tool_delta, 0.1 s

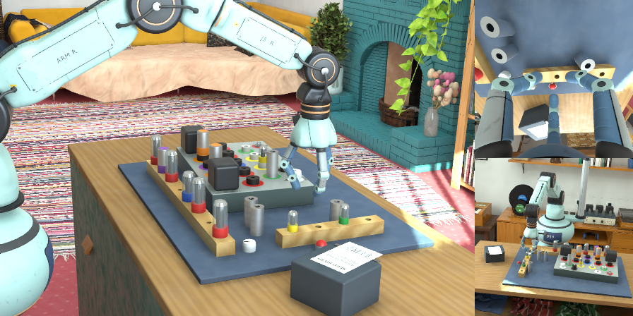R 162 521 1436, 0 100 0, 98 0 -22, 44, tips 0 -30 146, 26 15 146, -26 15 146. Base. Camera 646, 0 31 95, 100 -1 0

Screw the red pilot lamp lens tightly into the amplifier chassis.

R458524515499500500501t500500500i500499500m500500500 B500500500
